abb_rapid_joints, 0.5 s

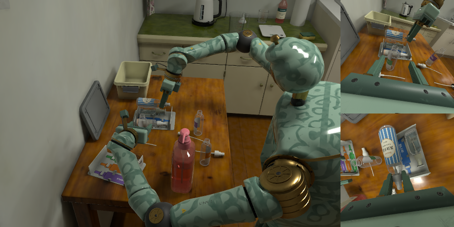R joints 126 35 -114 84 -90 71 12, 652 -167 870, 19 26 -95, 22 -95 -21, 25. L joints 81 29 -62 78 -79 54 -68, 661 10 875, 19 -91 -36, -98 -21 2, 65. Torso joints 165. Base. Camera 186 779 1618, 33 -73 -60, -91 -42 1
T_ROB_R: MoveAbsJ [125.8,35.1,-113.9,84.2,-89.9,70.9,11.9], vmax, fine, tool0;
T_ROB_R: g_MoveTo 24.5;
T_ROB_L: MoveAbsJ [80.5,29.0,-62.1,78.0,-79.2,53.9,-68.3], vmax, fine, tool0;
T_ROB_L: g_MoveTo 65.1;
Set_torso [165.2];
Set_base [0.0,0.0,0.0];

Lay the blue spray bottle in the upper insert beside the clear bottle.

T_ROB_R: MoveAbsJ [126.8,32.5,-119.2,85.1,-97.8,70.0,7.9], vmax, fine, tool0;
T_ROB_R: g_MoveTo 19.6;
T_ROB_L: MoveAbsJ [78.5,25.7,-60.7,72.4,-77.3,53.8,-75.3], vmax, fine, tool0;
Set_base [-0.1,-0.1,0.0];
